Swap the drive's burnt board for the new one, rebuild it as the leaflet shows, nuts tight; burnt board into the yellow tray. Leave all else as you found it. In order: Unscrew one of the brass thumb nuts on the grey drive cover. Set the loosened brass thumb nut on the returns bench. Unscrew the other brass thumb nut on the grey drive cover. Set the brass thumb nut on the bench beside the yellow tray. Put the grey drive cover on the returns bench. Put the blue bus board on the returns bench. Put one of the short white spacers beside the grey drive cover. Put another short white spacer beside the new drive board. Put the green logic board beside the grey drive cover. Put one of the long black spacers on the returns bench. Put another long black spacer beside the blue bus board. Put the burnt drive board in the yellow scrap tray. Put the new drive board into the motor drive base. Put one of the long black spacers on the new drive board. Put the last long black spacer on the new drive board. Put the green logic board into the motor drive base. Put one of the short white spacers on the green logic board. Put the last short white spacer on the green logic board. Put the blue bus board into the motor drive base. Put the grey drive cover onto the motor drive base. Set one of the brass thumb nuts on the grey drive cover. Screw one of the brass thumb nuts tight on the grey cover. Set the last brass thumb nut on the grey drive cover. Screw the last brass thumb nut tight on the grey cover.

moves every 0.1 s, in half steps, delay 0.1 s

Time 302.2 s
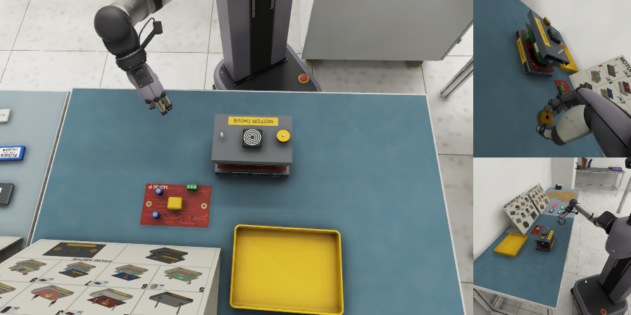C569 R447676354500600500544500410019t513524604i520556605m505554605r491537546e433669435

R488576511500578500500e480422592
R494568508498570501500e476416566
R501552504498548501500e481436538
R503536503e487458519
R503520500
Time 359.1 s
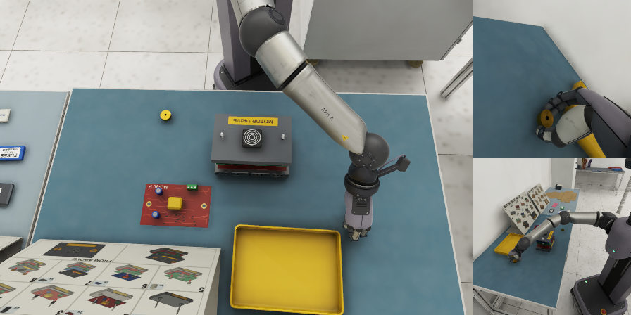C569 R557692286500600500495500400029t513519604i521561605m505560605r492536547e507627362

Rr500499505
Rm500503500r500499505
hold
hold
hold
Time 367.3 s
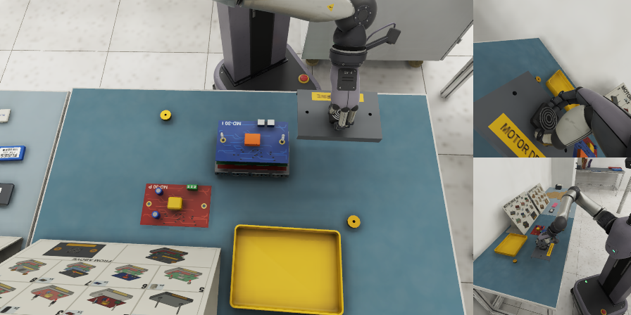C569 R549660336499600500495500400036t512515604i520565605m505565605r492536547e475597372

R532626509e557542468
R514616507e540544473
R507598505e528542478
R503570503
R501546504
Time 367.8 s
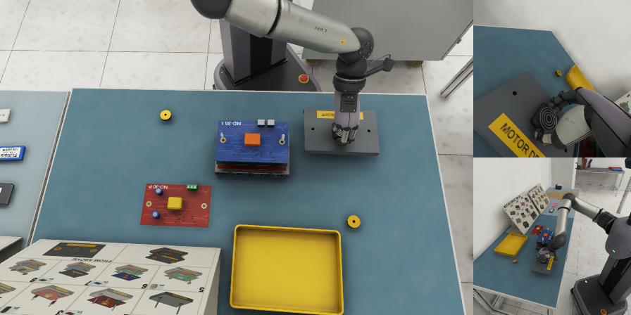C569 R554683338500600500495500400036t512515604i520565605m505565605r492536547e487604366

R500524503
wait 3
Rt501516497i500492499m500492499r500501500
Rt500505500i500497500m500497500r500501500
Rt500499500i500501500m500501500r500499500
Rt500498500i500502500m500502500r500499500
Rt500497500i500504500m500503500
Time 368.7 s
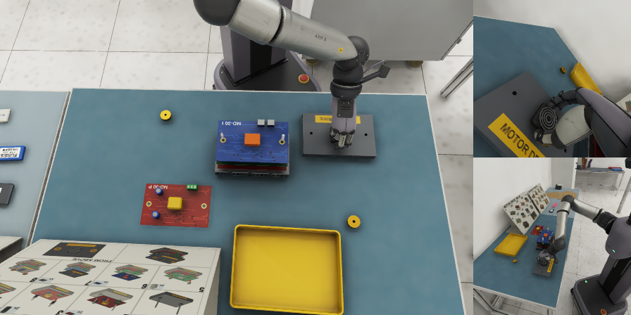C569 R554688338500600500495500400039t512514604i520566605m505566605r492536547e488607365

Rt500496500i500504500m500504500
Rt500494500i500504500m500506500r500499504
Rm500507500r500498505
Rt500497500m500506500r500498505
Rm500505500r500499505
Rr500500504
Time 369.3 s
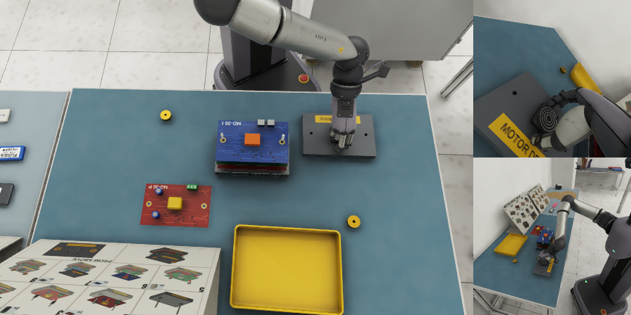C569 R554688338500600500495500400052t512507604i520571605m505573605r492533551e488607365

Rr500501503
R501498502m501500500
R501494502m501499500
R501488502
R501480502m500496500
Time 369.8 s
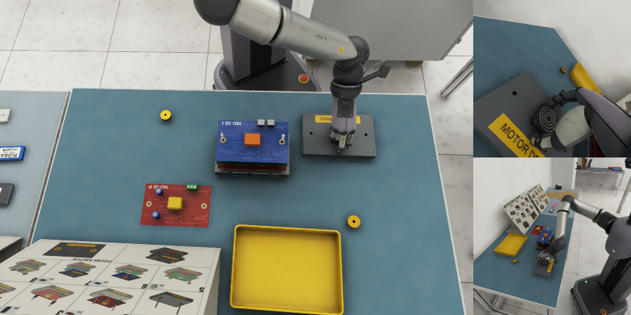C569 R554688338500600500495500400053t512507604i520571605m506575605r492534555e488607365

R501470502
R498452501
R492432499
R473410497
R451394493e424468529
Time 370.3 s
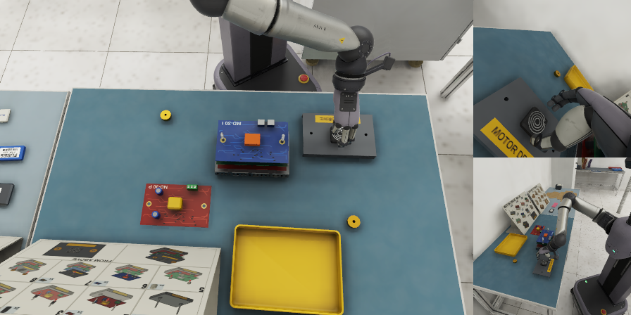C569 R553677337500600500495500400051t512507604i520571605m506572605r492534555e484602367

R423396488e399480536
R398410484e380498542
R378432480e371518547
R367450479e366540551
R361468478e369562554
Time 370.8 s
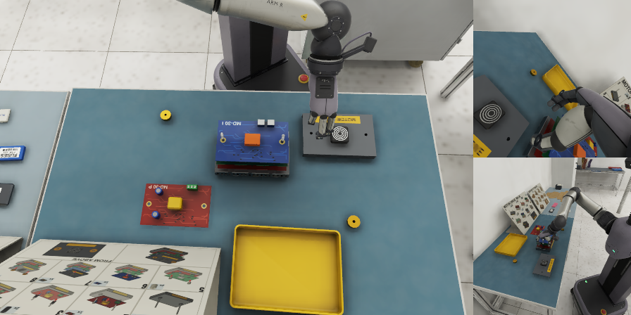C569 R532660333500600500495500400051t512507604i520571605m506572605r492534555e460602376

R361482478e377582557
R367492479
R379500481
R405512485
R434522492
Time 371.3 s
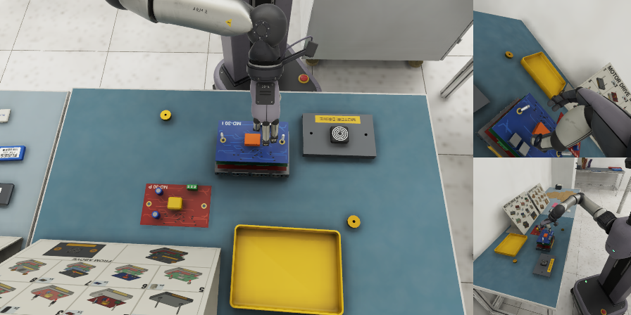C569 R508658329501600500495500400051t512507604i520571605m506572605r492534555e441616385

R463520495
hold
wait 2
R501500502
hold
R501506502t500505500i500495500m500495500
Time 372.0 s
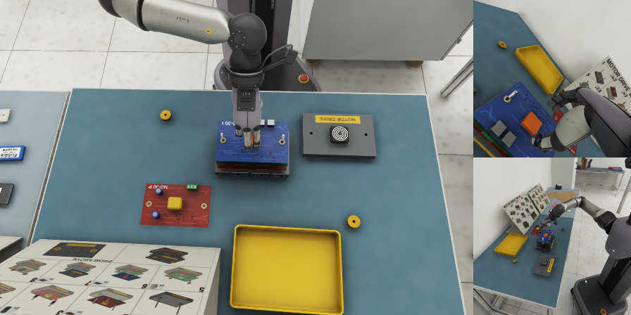C569 R501661328500600500495500400051t512507604i520571605m506572605r492534555e436625389

R501518502
R501532502t500505500i500495500
R501546502t501506500m500498500
R501546502t502522496i499490499m499490498r500500498
R501538502t500505500i500497500m500497500r499500500
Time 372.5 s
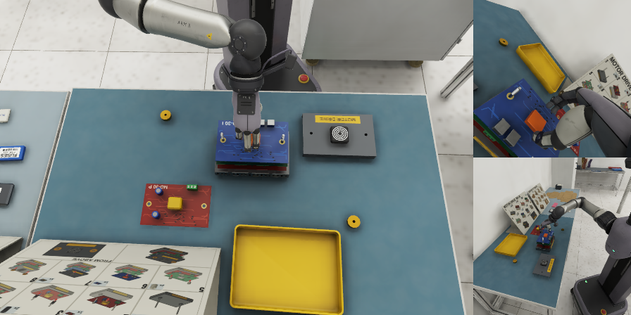C569 R501666328500600500495500400040t513514604i520565605m506567605r492534555e436627389

R501524502t500497500i500501500m500500501r500500501
Rt499489501m500504501
hold
hold
R501500502
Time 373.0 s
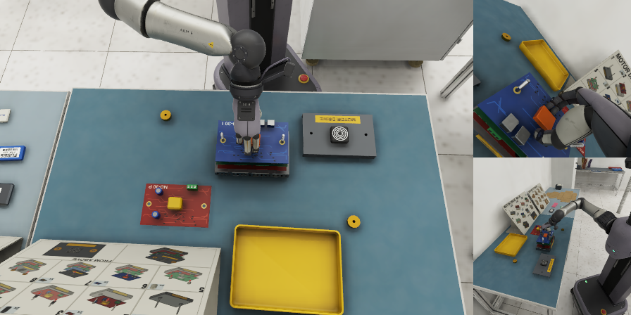C569 R501670328500600500495500400038t513514604i520565605m505565605r492534556e436628389

hold
Rt500504500i500496500m500496500
Rt500505500i500495500m500495500
hold
Rt500504500i500495500m500495500
Ri500495500m500495500
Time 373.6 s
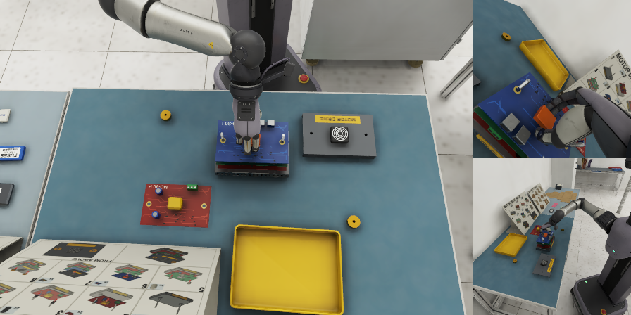C569 R501671328500600500495500400030t513518604i520560605m505561605r492534556e436628390

Rt500503500m500495500
Rt500503500i500495500m500495500
Ri500501500m500501500
Rt500503501i500501500m500501500
Rt500506499i499496499m500496499r500500499
Rt501513497i499490498m500491497r500500497
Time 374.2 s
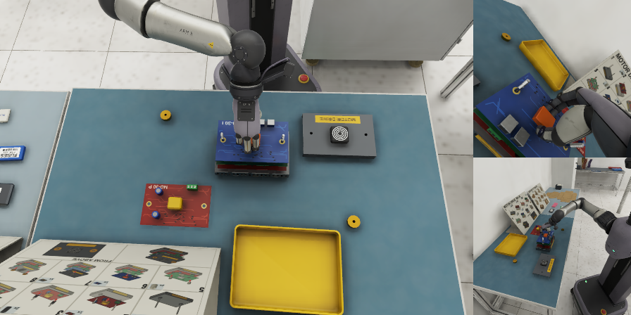C569 R501670328500600500495500400024t513521604i520558606m505558605r492534556e436628389

Rt502519493i498487496m500487495
Rt502518494
Rt502520494i499487497m499488496r500500498
Ri499488497r500500498
Rr500500498
Rt502520493r500500498
hold
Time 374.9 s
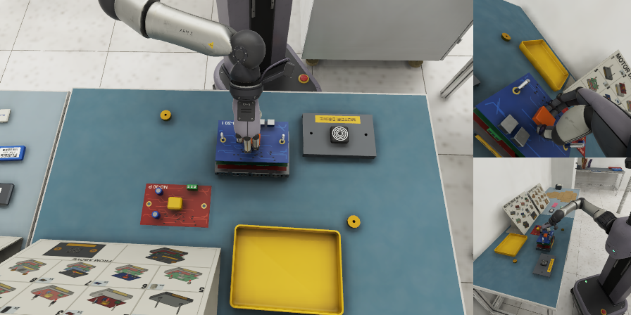C569 R501671328500600500495500400020t513523604i520556606m505556605r492534551e436628389

R503498503r500500498
R501490502
R501480502
R501460502r500501498
R503444503
R503436503
R500434503
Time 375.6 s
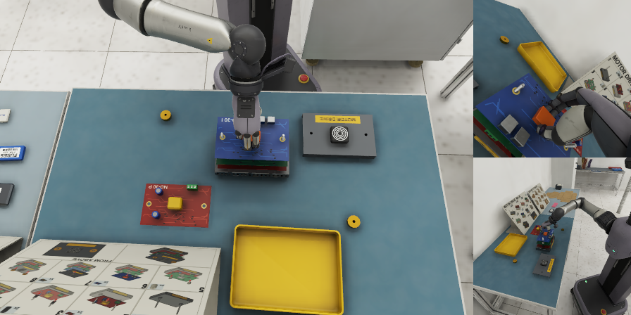C569 R501664328500600500495500400020t513523604i520556606m505556606r492535548e436626389

R484442503r499501499
R461452505
R427468505
R399484506e468592552
R379494508e470600563
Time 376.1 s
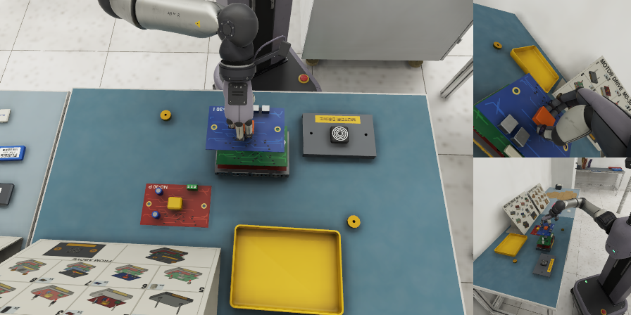C569 R495655328500600500495500400020t513522604i520555606m505555605r491536547e434630392

R366500509
R363506508
R366516509
R372534509
R382556508
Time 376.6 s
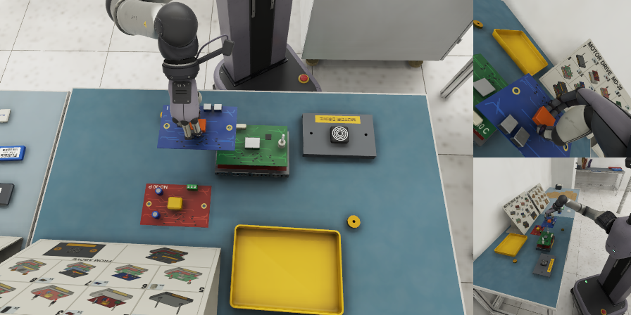C569 R467656330501600500495500400020t513522604i520555606m505555605r491536547e430652407

R402582507
R425602505e507560563
R450618504e512558559
R471624504e514552555
R489614502e513540545
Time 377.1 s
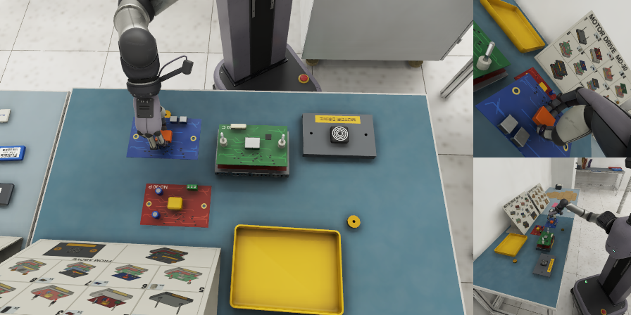C569 R450672330500600500495500400020t513522604i520555606m505555605r491536547e431662417

R497596503e511528533
R501570502e509520522
R501546502
R503524500
hold
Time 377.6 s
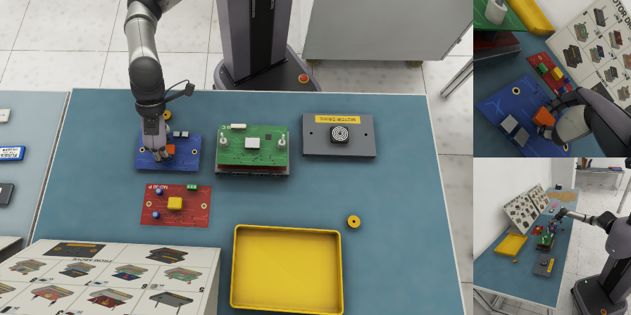C569 R448691331500600500495500400020t513522604i520555606m505555605r491536547e433668424

hold
hold
R501500502t501516496i499491498m500492497
Rt500505499i500497499m500497499
Rt500499500i500501500m500501500
Rt500498500i500503500m500502500
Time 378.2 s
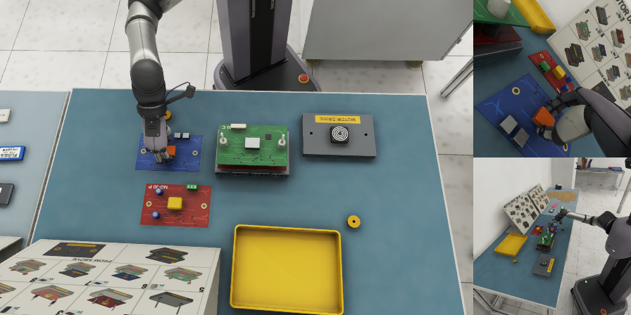C569 R448692331500600500495500400022t513521605i520555606m505555606r491536546e433668424

Rt500497500i500504500m500504500
Rt500496500i500504500m500505500
Rt500494500i500508500m500509500r500499504
Rt500496500i500508500m500508500
Ri500507500m500507500r501499504
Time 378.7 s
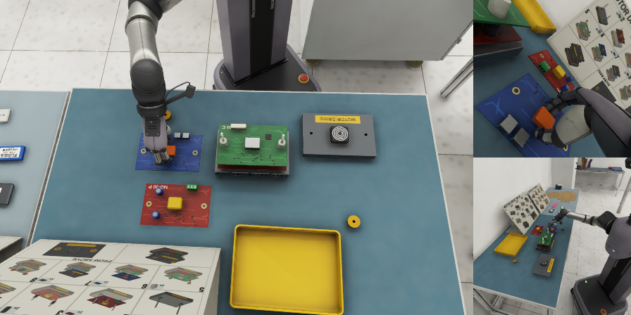C569 R448692331500600500495500400034t512516605i520562606m505563605r491535548e433668424

Ri500504499r501499505
R502498499
Ri500499500r500499504
Ri500497501m500500499
R503494500m500498500
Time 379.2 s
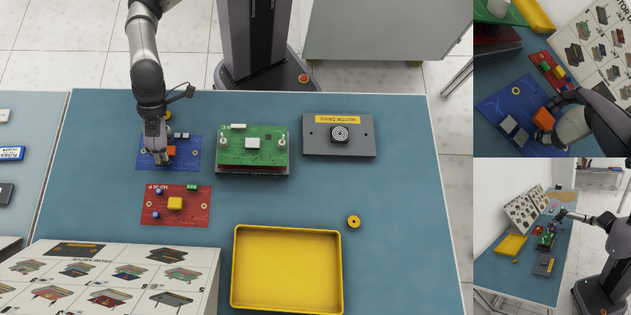C569 R448692331500600500495500400040t512514604i520566605m505567605r492534555e433668424

R503488500i500498500m500497500
R503480500
R501470502
R503454500
R508436501
